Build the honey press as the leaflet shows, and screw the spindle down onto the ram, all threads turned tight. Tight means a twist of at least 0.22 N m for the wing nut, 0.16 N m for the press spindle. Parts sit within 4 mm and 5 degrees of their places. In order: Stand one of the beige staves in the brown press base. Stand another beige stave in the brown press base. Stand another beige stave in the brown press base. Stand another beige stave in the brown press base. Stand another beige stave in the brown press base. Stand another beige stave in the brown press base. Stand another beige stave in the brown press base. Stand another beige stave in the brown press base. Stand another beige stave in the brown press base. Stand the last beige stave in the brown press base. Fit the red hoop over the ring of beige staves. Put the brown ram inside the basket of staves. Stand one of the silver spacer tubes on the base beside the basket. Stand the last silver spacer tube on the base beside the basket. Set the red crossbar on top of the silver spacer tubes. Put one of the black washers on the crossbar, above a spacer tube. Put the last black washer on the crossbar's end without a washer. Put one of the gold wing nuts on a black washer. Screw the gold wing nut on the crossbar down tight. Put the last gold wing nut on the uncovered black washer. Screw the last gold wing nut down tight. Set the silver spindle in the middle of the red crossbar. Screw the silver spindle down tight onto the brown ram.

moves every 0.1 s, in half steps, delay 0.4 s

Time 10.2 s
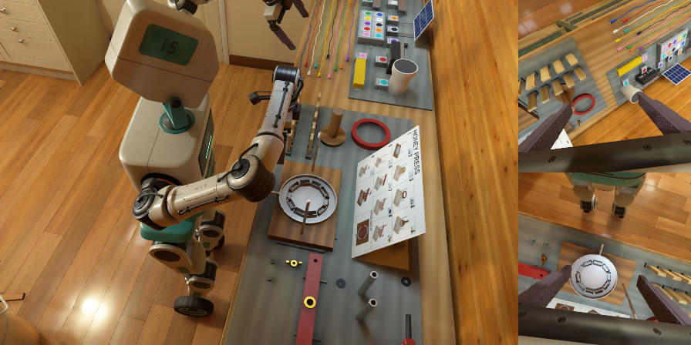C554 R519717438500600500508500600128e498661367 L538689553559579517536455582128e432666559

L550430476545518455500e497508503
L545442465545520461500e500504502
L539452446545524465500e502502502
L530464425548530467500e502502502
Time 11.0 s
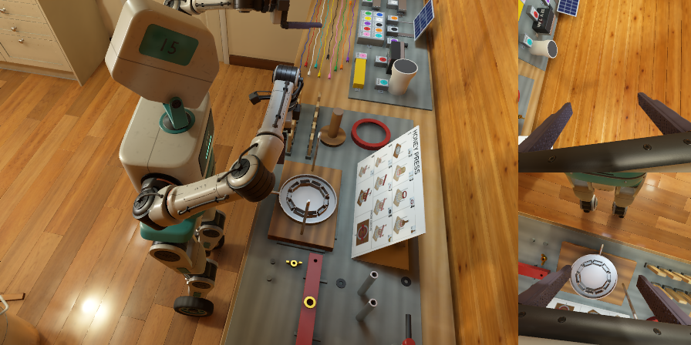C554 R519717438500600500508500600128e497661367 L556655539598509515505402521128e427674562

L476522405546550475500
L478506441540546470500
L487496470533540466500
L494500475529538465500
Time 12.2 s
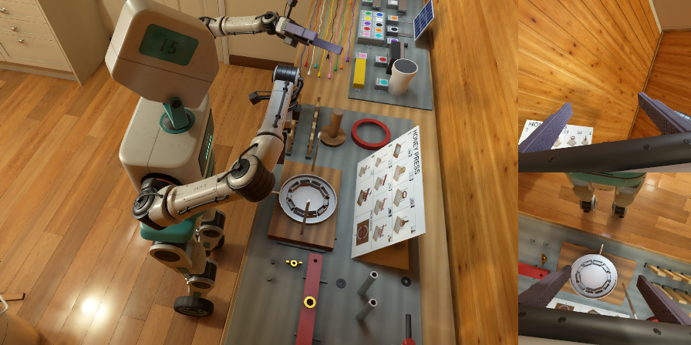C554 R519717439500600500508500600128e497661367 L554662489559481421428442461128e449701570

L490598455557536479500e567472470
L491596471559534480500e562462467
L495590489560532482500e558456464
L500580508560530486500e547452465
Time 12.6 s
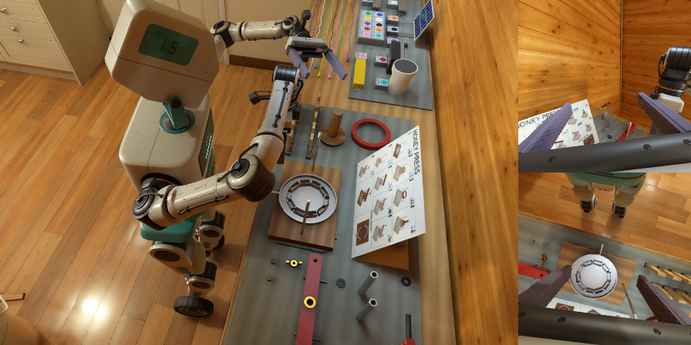C554 R519717438500600500508500600128e497661367 L552680473531506405409474469128e467702566

L501570524559526489500e539448464
L505558538559522489500e533448464
L508544552557520491500e523448466
L509530559554516492500e517448467
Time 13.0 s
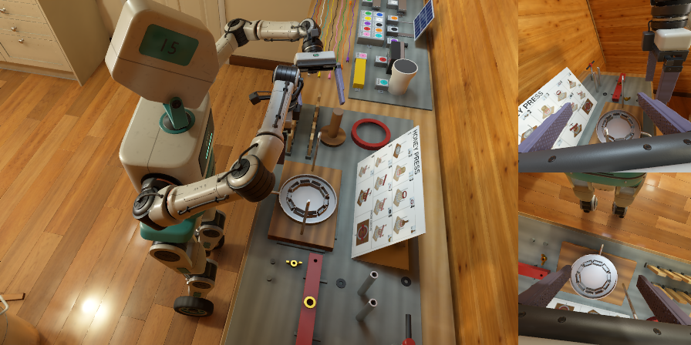C554 R519717438500600500508500600128e497661367 L551701466510545411401499488128e481695559

L508518564550512495500e513450468
L507506566546510496500e509452469
L507496566542508497500e504454470
L506488562538504497500e502460473
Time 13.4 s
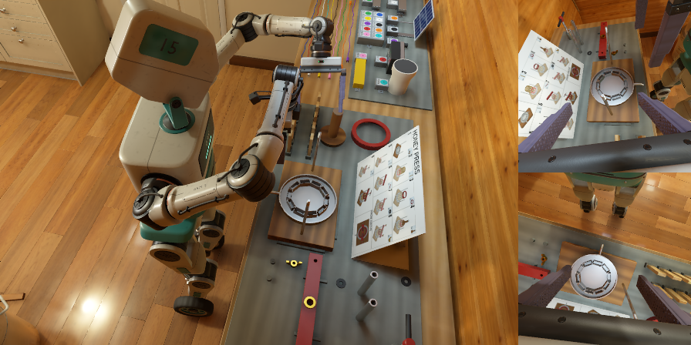C554 R519717438500600500508500600128e497661367 L552713472501576435400507506128e489683551

L504482554534502498500e501464475
L501480549531500499500e499468480
L500482543525500501500e500474482
L499484533518500500500e497480486
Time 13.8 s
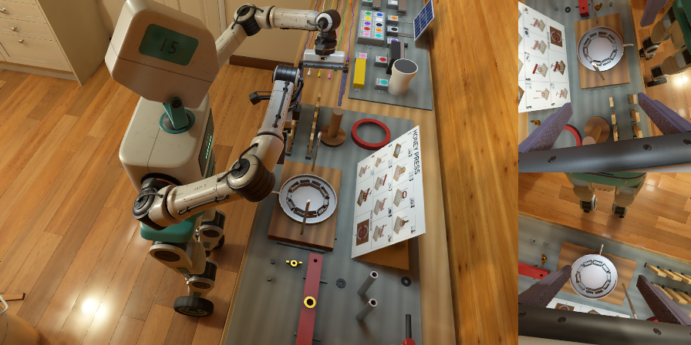C554 R519717438500600500508500600128e497661367 L553716489500595470402506519128e491673545

L499486523514500499500
L500492516510500500500
L500496508
hold
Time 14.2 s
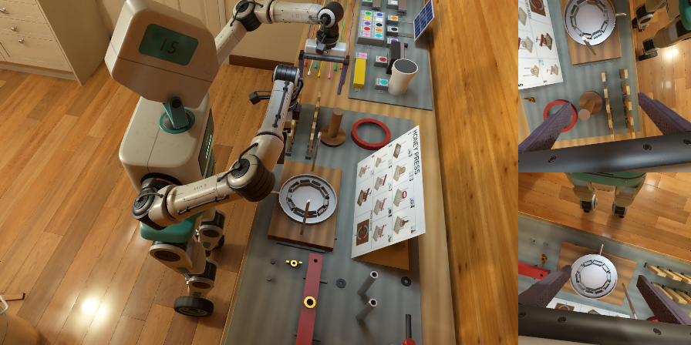C554 R519717438500600500508500600128e497661367 L554712500500600493402501521128e491666540

hold
hold
R500488500
R498472500
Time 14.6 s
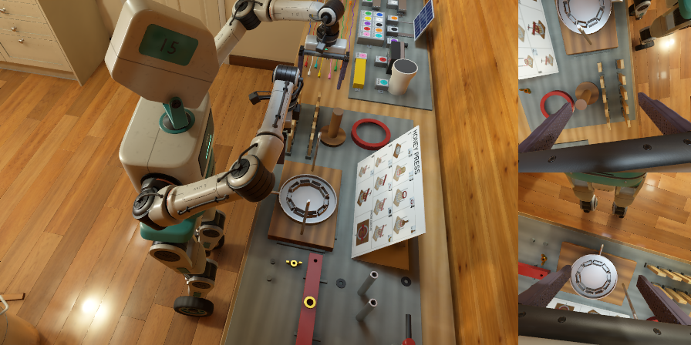C554 R519717438500600500508500600128e497661367 L554710504500600500402500521128e491664539

R494448499
R494426499
R498416500
R502422502
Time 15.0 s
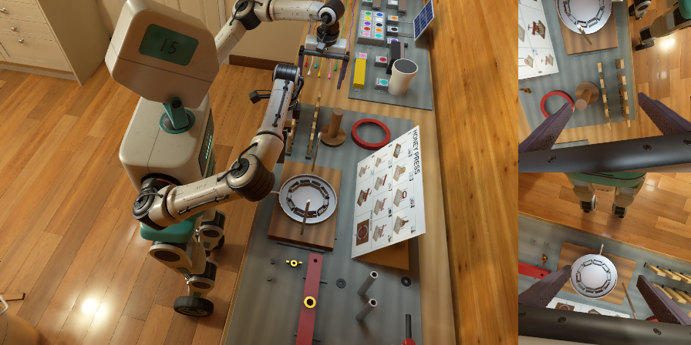C554 R519715438500600500508500600128e497661367 L554710504500600500402500521128e491664539

R504442501e481478523
R504464501
R502484500
hold
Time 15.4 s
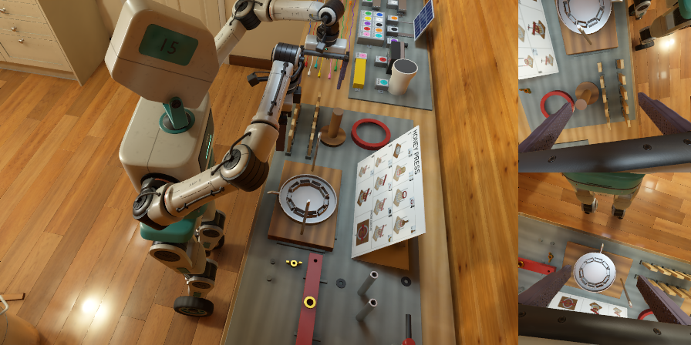C554 R518699438500600500508500600128e494656370 L553710504500600500402500521128e491664539

hold
hold
R502490498 L501492494
R500482490 L499490486500500500460
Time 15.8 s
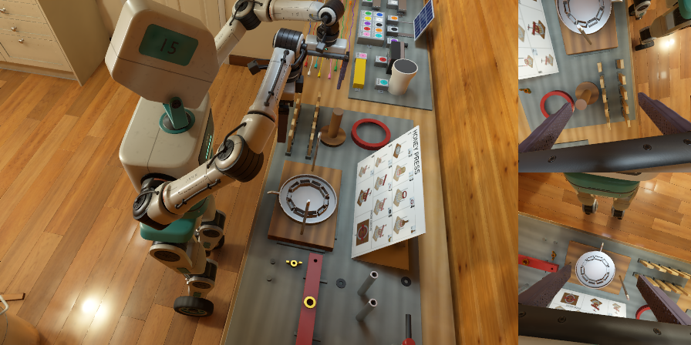C554 R519692438500600500508500600128e491653374 L554710504500600500402500521128e491664539

R496494464e488486464 L497508468500500500460
R493512434e484486428 L498532453500500500460
R494522411500506500500e487498407 L497558449
R492526399500514500500e487510398 L496578454500500500460
R491528397500522500500e481516398 L496590466500500500460
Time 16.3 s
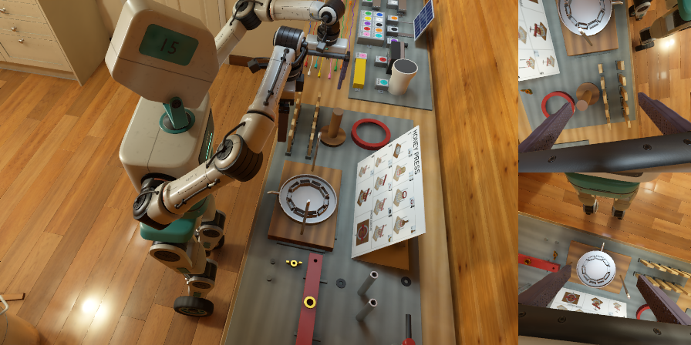C554 R518690437500600500508500600128e491652374 L553709501500600500402500521128e491663538

R489528398500528502500e474518403 L497594476498500500460
R489528396498532502500e467522409 L497594488498500500460
R489528396498532500500e462524414 L499594496498500500460
R489528398498530500500e459528419 L500586498500500498467
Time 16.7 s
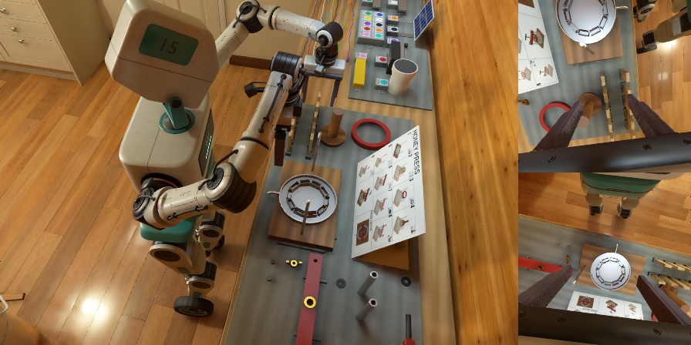C554 R517695417501600500515499599128e487651355 L553723491500600501402500521088e494665537

R489528398498530500500e456532424 L498574500
R487526396500530500500e451534427 L498556500
R487526396500530502500 L500538500
R487528396498530502500 L502526500
